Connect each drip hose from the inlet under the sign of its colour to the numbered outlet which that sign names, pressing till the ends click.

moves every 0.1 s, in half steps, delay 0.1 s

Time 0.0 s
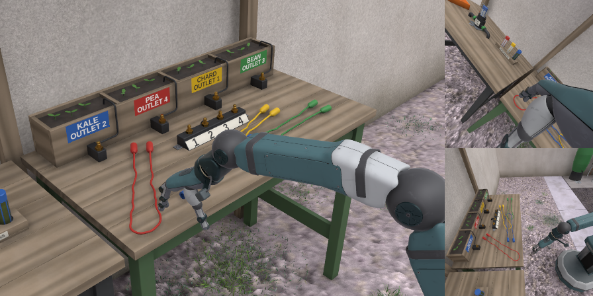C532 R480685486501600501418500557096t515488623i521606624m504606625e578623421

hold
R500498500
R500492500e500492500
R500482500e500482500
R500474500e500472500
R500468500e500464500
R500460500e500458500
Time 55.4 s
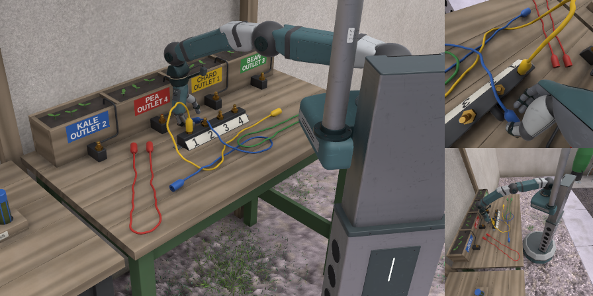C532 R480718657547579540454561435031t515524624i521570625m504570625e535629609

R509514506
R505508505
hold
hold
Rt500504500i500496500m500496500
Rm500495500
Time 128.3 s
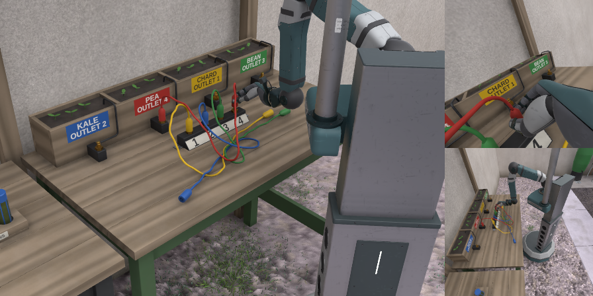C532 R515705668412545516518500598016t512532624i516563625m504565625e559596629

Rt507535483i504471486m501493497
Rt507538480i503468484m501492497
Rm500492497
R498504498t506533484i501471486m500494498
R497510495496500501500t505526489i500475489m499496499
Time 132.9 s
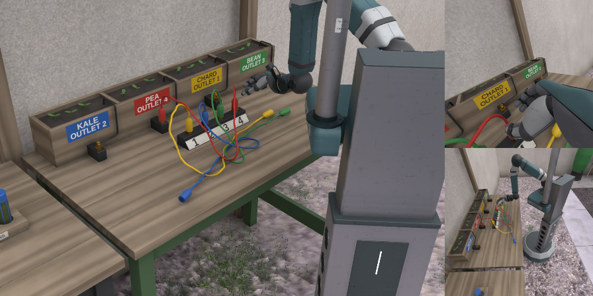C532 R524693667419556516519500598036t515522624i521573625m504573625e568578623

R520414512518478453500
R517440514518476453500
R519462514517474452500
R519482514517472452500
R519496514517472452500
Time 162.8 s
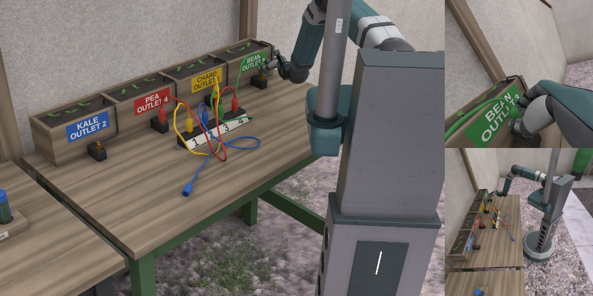C532 R542705736422538549553498585015t514531624i521561625m502561624e582610647

R503488497
R505486495
R508494490t507537483i496480491m499483492
R506504493t508531487i496485493m499485493
R502512498m499484493
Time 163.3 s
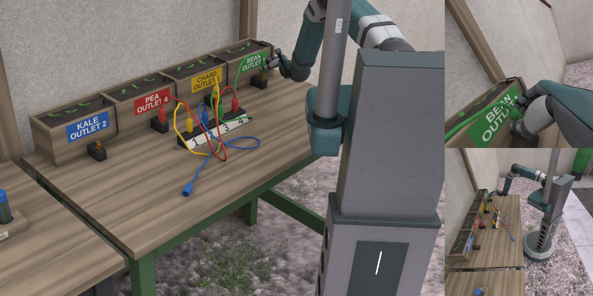C532 R543703735422539549553499585015t510531624i521560625m505562625e583608646

R500516500t509532487
R500514500
Rt506533486i500481493
Rt506537483i500478491m501483492
Rt506541479i500475489m501482491
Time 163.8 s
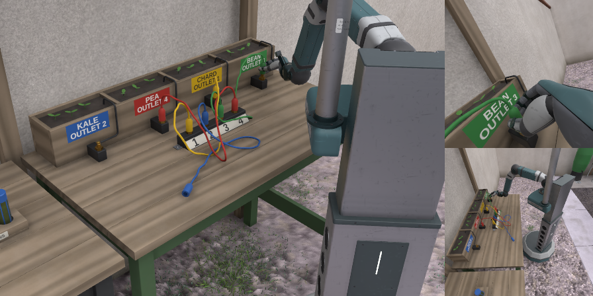C532 R544705735422538550553498585015t515531624i520562625m504561624e583610647

R500510498t506542478i499474488
R500508498
R498498498
R498486500
R498486508
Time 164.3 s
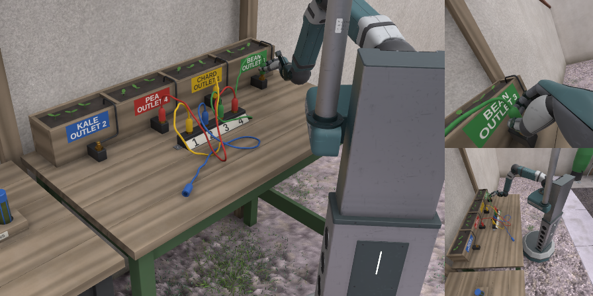C532 R543705735422539549553498585015t515531624i521561625m507561624e583609647

R497492512t505537483i498479491m498485493
R498504510t504531487i499483493m497487494
R499514504
R500516500m499487494
R502514500
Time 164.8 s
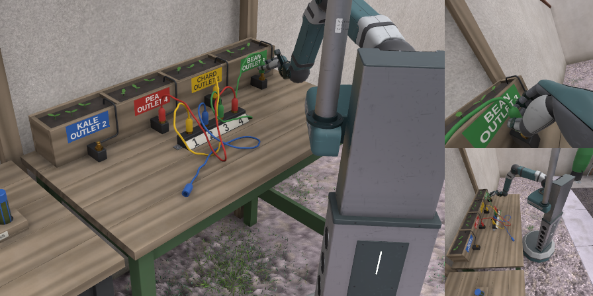C532 R543705737422539549553498585015t515531624i522562625m504561624e583610647

Rt504535484i498479491m501485493
Rt504539481i498476489m501484493
R500510498t504542478i498473488m502483492
Rm502483492
Ri502473488
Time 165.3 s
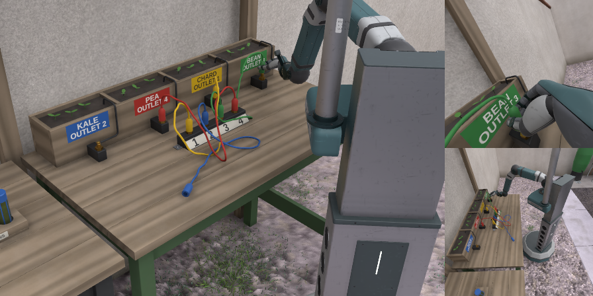C532 R543705737422538550553498585014t517531624i519562625m505560624e583611647

Rm500484492
R500508498
R500500498
R503490497
R505486495
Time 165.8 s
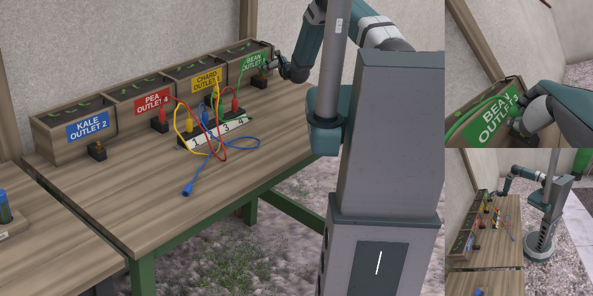C532 R543705737422539549553498585015t517531624i520562625m506560624e583610647

R508490492500502502500t501538482i500476490m499485494
R508502493t499531487i500481492m499488495
R503512497500500500500
R500516500t503531487m499486493
R500516500
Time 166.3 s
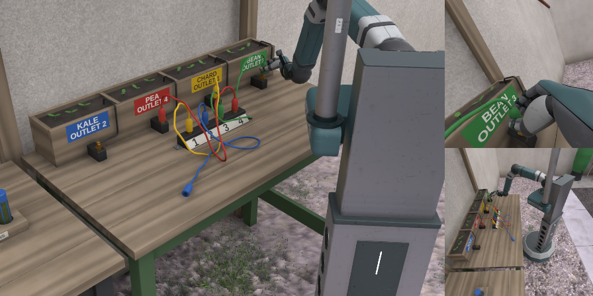C532 R544705735422539550554499584015t513531624i522561625m506562625e583609647

Rt505532486i499482493m499485493
Rt505535484i499480491m500484492
Rt506539481i498477490m500483491
Rt506542478i497475488m501481491
hold
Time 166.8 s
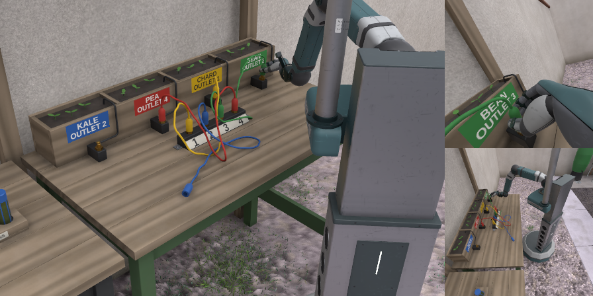C532 R544707735422538550554499584015t514531624i520561625m504561625e583611647

Rm501482491
hold
hold
hold
R497508495496500501500
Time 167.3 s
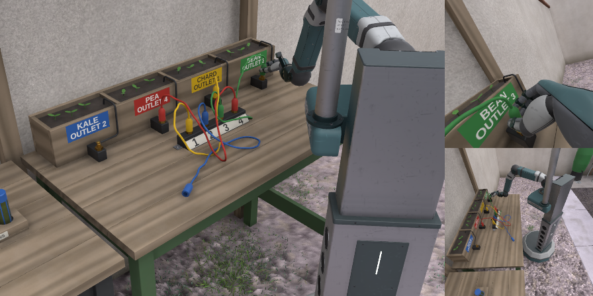C532 R544707735422538550554499584015t515531624i523561625m503561625e583611647

R493516492493500503500
R494522489493500505500
R493528486493500505500
R491534484491500502500i496473487m501483493
R490538481489500502500
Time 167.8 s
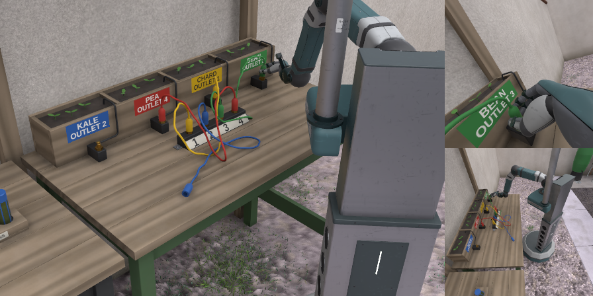C532 R544709735421537550554503584015t515533624i524563626m503564625e583612647

R487540477489500502500
R485546474487498501500
R487544477
R488538481490498500500
R496524489490500500500
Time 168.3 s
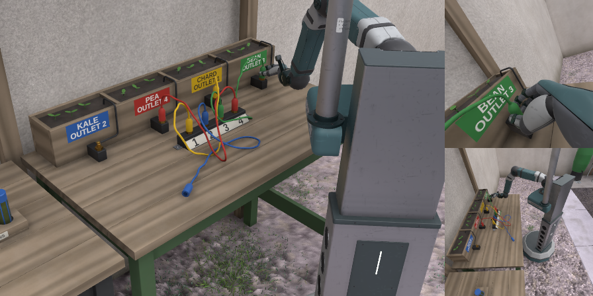C532 R543711734421537549554506584015t517539622i526568627m503570627e582614647

R500516498492502500500
R503508503
R507502506494502501500
R505502503
R504504501
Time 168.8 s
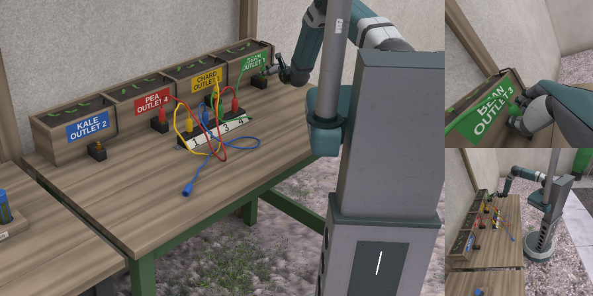C532 R543710735421538548555508583015t515536623i525565626m502566627e582613647

R504504501
hold
R500500500500500500500t506538479i495471487m502481492 B500500500
hold
hold
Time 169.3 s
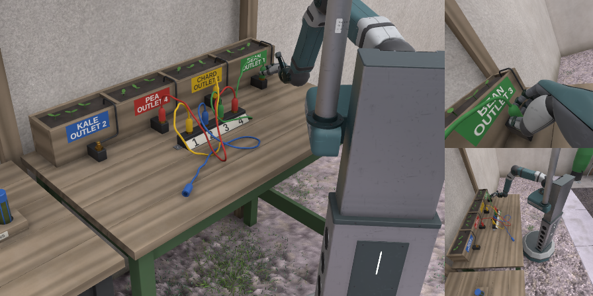C532 R543710735421539548555508583015t514535623i524564626m502566627e582612647

R502502500
R500500500500500500500
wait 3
Rt507537480i497472487m502482492
Rt503519493i498486495m502491497
Rt500499500i501500500m501500500
Rt501497500i501502500m500502500
Rt500496500i501504500m499504500
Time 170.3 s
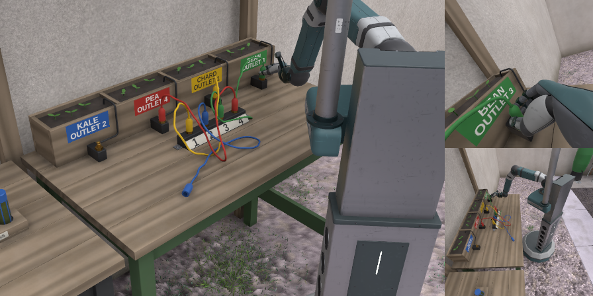C532 R543710735421539548555508583016t514534623i523565626m502567627e582612647

Rt501489500i499510499m500509499
Rt501487501i499508499m501508498
Rt501491501i498504499m502503499
Ri499499500m502498500
R512492492500502502500m501497500
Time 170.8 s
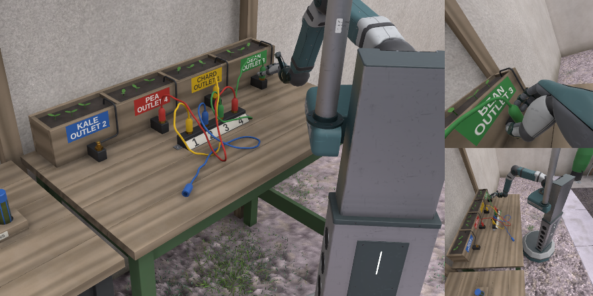C532 R543710735421539548555508583038t515521624i522575626m503576626e582612647

R527482481500504502500
R531456472498502498500
R520428463499498494500
R504406456500494490500
R486396450499490487500
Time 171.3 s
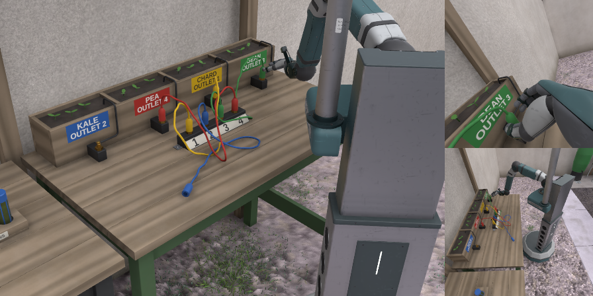C532 R549701730423540549556508582037t515521624i521573626m504573626e585600645

R471406436499486485500
R459426417499482484500
R450454401499478484500
R446478392499476484500
R444492390499476484500
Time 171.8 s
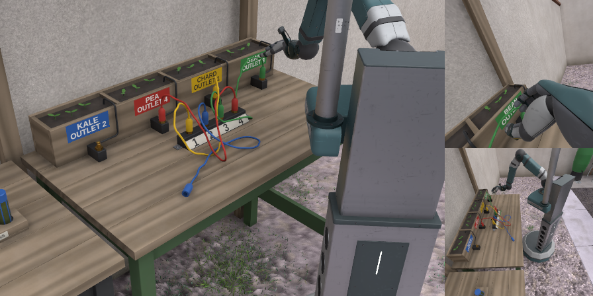C532 R542680710423551539546501589037t515521624i521573626m504573626e584576630

R442496389499474485500
R443498387499472485500
R443498385501472486500
R443498387501470486500
R441498387501468484500
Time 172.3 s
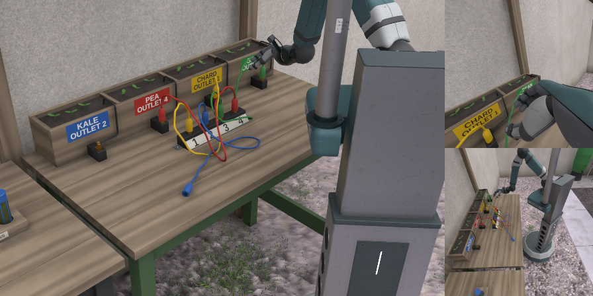C532 R529679681424562521524496597037t515521624i521573626m504573626e578567618

R441500385503466484500
R441500385503466486500
R443500385503466486500
R443498385505464487500
R441498385505462487500
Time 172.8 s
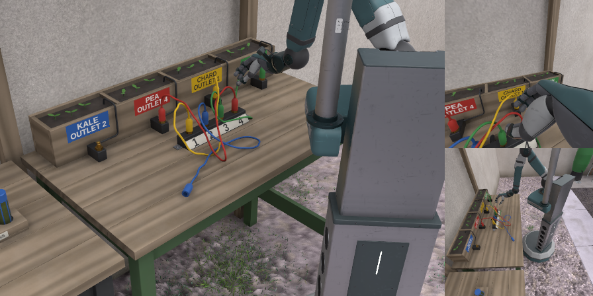C532 R515680651430572502494492599037t515521624i521573626m504573626e572561606

R441498385505462487500
R442498383507460487500
R442498383507460487500
R442500381506460489500
R442498381506460489500
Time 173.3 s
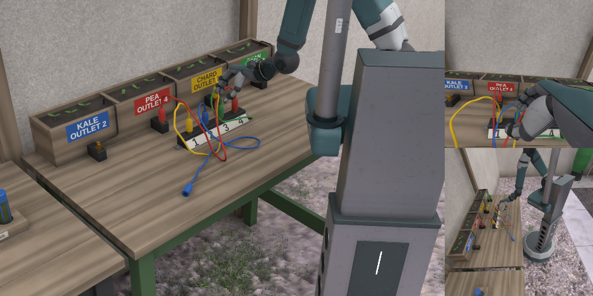C532 R501679621442580484459488591037t515521624i521573626m504573626e567558592

R444502383508460490500
R444510383508460490500
R446532390508462490500
R452558400510464492500
R461582418510470494500
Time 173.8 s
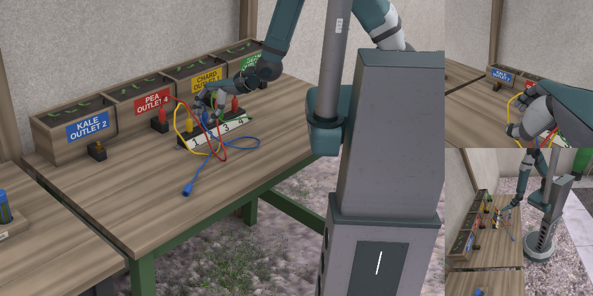C532 R488683592458587473429488570037t515521624i521573626m504573626e560559581

R472600439508478493500
R481598457505484495500
R486584468505488497500
R491564477505490497500
R495544487
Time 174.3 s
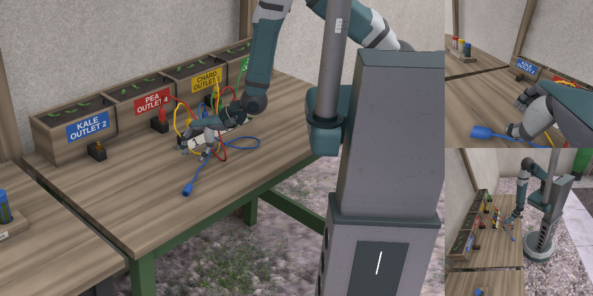C532 R481706577469591473417487554037t515521624i521573626m504573626e541577577

R498524491
R499508496500498500500
hold
hold
R499508485498498502500
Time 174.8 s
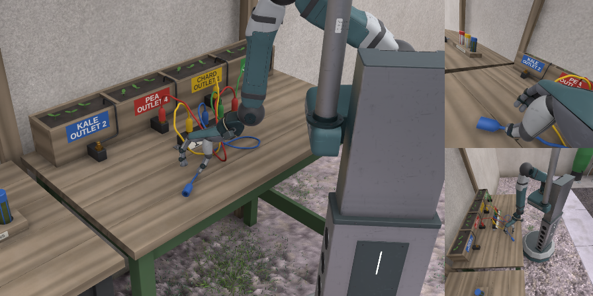C532 R481712575470592473415487551037t515521624i521573626m504573626e538582576

R496518471497496503500
R492528459497494503500
R491534457497494503500
R495536466498494502500
R496532479
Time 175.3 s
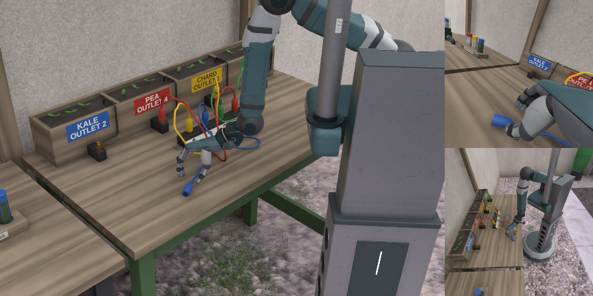C532 R479718568470590470413487548037t515521624i521573626m504573626e534588572

R498524489500498500500
R499516494
R499508496
hold
hold
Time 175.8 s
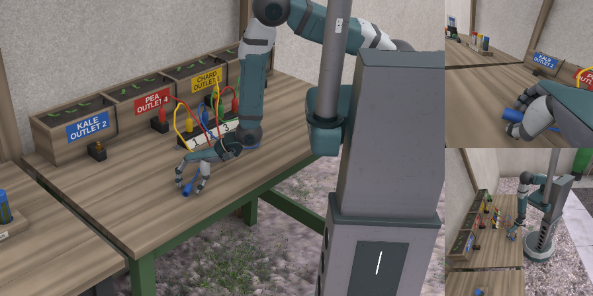C532 R479723564470590469412487546036t515521624i521573626m504573626e531593570

Rt500503501i500493500m500494500
hold
Rt500504500i500493499m500494499
Rt500505500i500493500m500494500
Rt500506500i500494500m500495500
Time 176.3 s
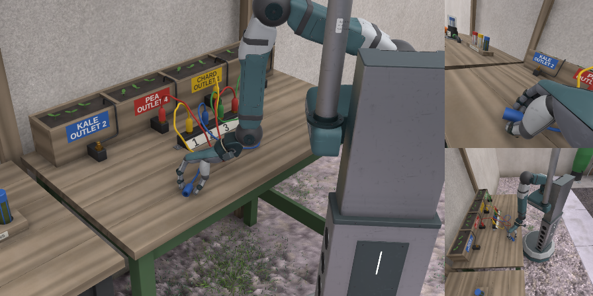C532 R479723564470590469412487546027t515524625i521565625m504567625e531593570

Ri500495500m500495500
Rt499500500i500493500m500499500
Rt500508498i499494498m500497499
Rt502525491i499484493m501492496
Rt504540482i498476488m501486494
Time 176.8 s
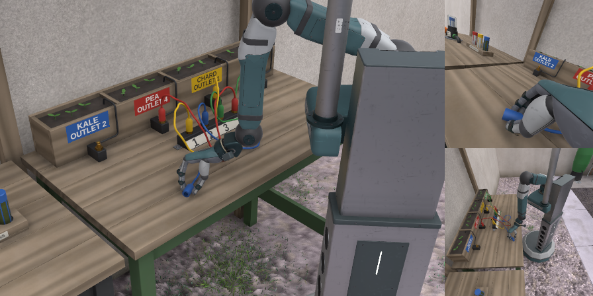C532 R478723564470590469412487546019t516527625i521559626m504563625e531594570

Rt505544478i498473486m501485493
hold
Ri497473486
R500502502500500500500
hold
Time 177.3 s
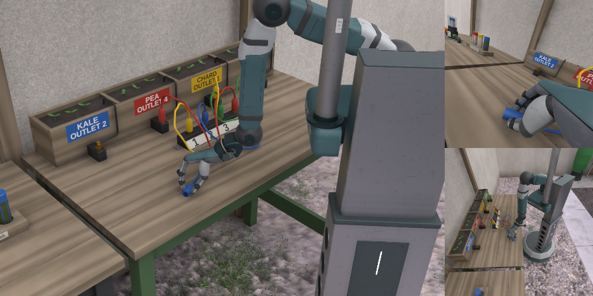C532 R479723564470590469412487546015t516530624i522559625m504562625e531594570

R500498502
R497482505
R487464505t504539481i497474487
R455462490502496500500t503532486i497479490m500488495
R422470471502492500500t502530488i498480491m500489495
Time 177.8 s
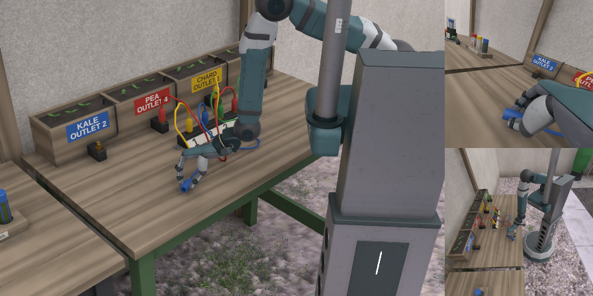C532 R476719564470590469412487546015t516530624i522559625m504562625e533590570

R399478456504488501500
R390482449504488501500t503533487i495480491m501488495
R389484447503488503500t505537483i493480490m501486494
R389482447503488503500t506541479i495477488m501485493
R388484449505488503500t507543478i499474486
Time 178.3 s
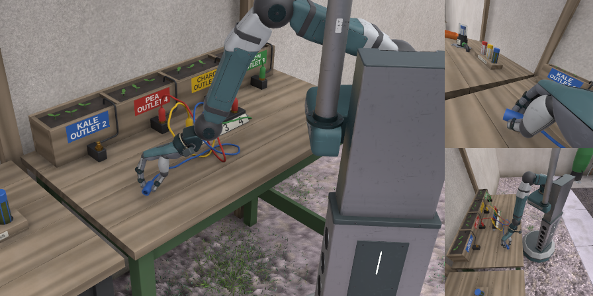C532 R449714552473591468408485535015t515529624i521558625m504561625e532592564

R387482455507488504500
R388478478517484508500
R394472508528480512500
R415470543539476517500
R440470571547476518500
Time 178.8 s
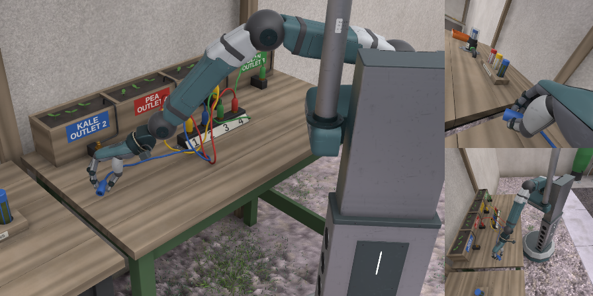C532 R419708547472594479405475517015t515529624i522557625m505561625e527605561

R457472585551476517500
R469474587551478517500
R477480585552480515500
R482484584552480513500
R489488579554482514500
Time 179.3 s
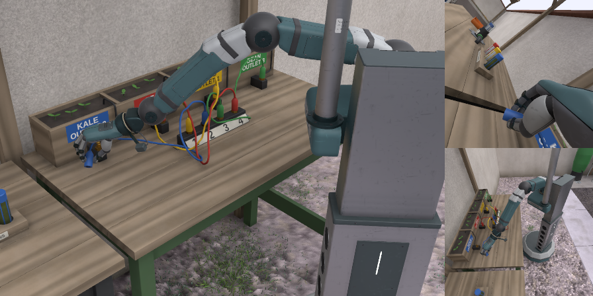C532 R409701570458589516410461482014t516529624i522557625m505561625e526609569

R494490576555482512500
R500494574555484510500
R503496570555484510500
R505498569555486510500
R506500565554488508500
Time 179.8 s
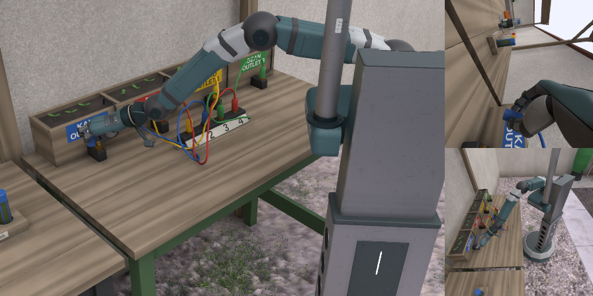C532 R407698591445567549419470450014t516529624i522557625m505561625e526611575

R506500557546492506500t507542478i497475487
R504500548538494504500
R503500533528496502500
R501500523518498502500
hold
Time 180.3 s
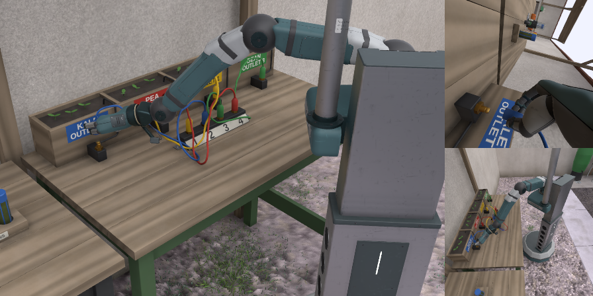C532 R408698604439544565423487437014t518530624i521558625m505560624e526614580

R501500504
hold
hold
R500500498500500492500
R500504498499500485500
R500508498500500482500
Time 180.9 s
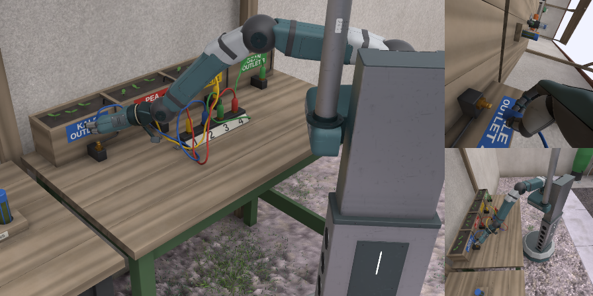C532 R408698605439544566423490437014t519530624i521558625m505560624e526615580

R500514498498500481500
R500516498499500487500
R500518498
R500518500
R500516500t503542478i498473486m500488494
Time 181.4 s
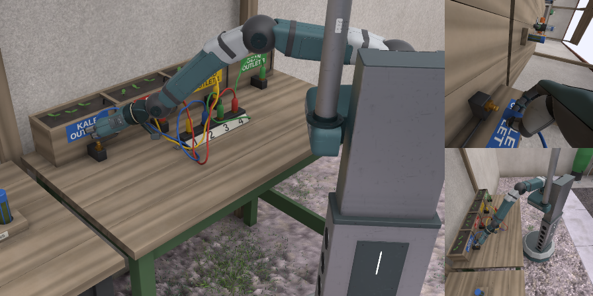C532 R408702605445552565423498436014t519530624i521558625m505560624e526616580

R502514500
R502514498
R500512498
R500512500
hold
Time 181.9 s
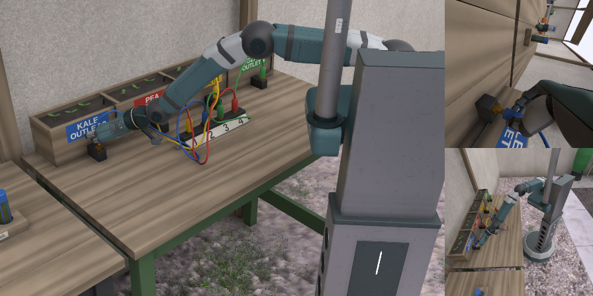C532 R408706605445552565423498436014t518530624i522558625m504560624e525619580

Rt502542478
hold
hold
R503508503502500498500
R509516504503498497500
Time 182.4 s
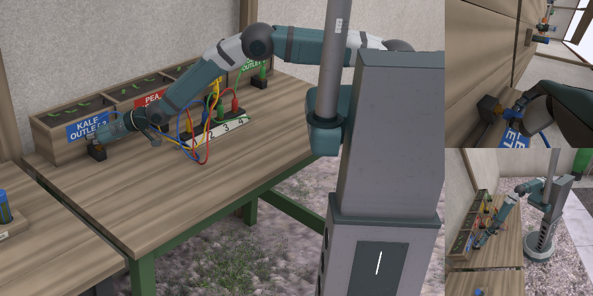C532 R408707605445552565423498436014t517530624i522558625m504560624e525620580

R511522506503498495500
R512528509504498493500
R514530513504500493500t503540479i498471485
R517532516504500493500
R519538518504500491500
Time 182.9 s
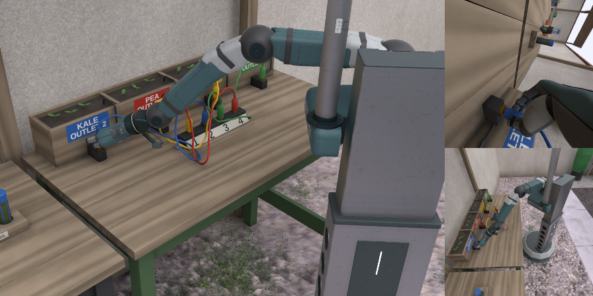C532 R409710605445550566424502435014t517533623i521561626m504562625e525622580

R520542519504500491500
R521536517
hold
R510526510
R503518505500500490500
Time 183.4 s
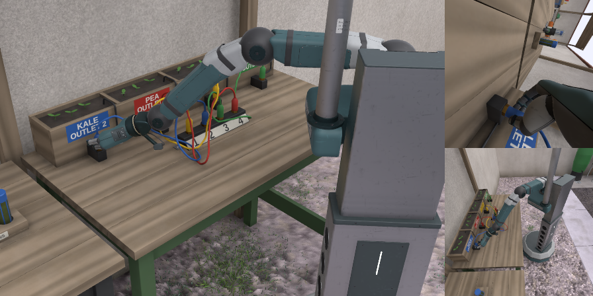C532 R409711606444549567425504435014t516536623i520564626m503565626e525623581

R500508502500498492500
R496502499
R498502500
R500504502
R500504500i499470485
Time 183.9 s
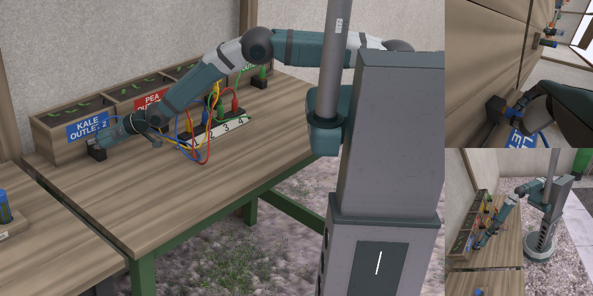C532 R409711605446551567425506434014t518533623i520562626m504563625e525623580

hold
R500500500500500500500 B500500500
hold
hold
hold
R500500500500500500500
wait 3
Ri498472487m500487494
Rt500519493i499486495m500493497
Rt500499500i501500500m501500500
Rt500498500i501502500m501502500
Rt500497500i500504500m500505500
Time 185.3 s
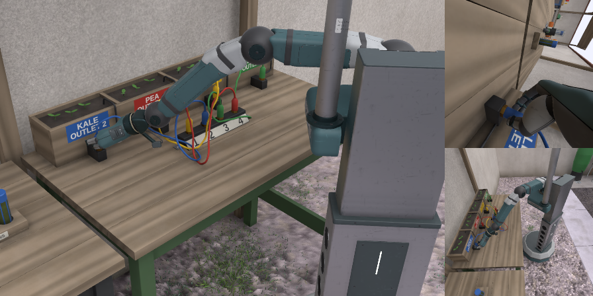C532 R409710605446551566425505434016t518531624i522562626m504563625e525623580

Rt499490500i500511500m500511500
Rt498489500i499512499m500510500
Rt497492501i499507500m500505500
Rt498498501i499501500
R508492492500498500500
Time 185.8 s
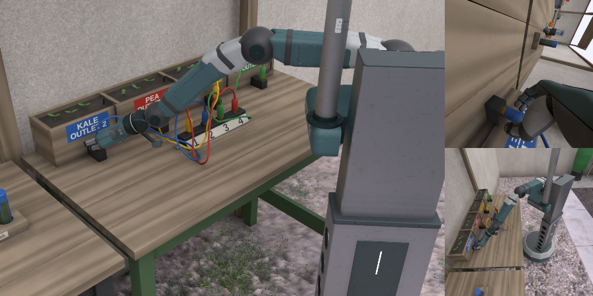C532 R409711605446551566425506434038t517520624i521574625m505574626e525623580

R519480480t499501500
R524454475500496500500
R524428476
R518406483500498498500
R510392490
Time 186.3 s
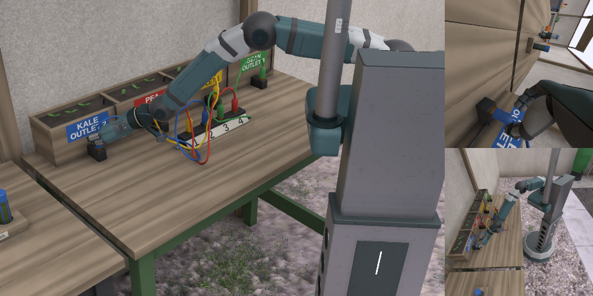C532 R413701600444551565426506433037t515521625i521573626m504573625e526610578

R507386495
R506386499498500498500t500499500i500501500m500501500
R516388499499500496500
R529390498499500494500
R555416493500500492500t500496500i500504500m500503500
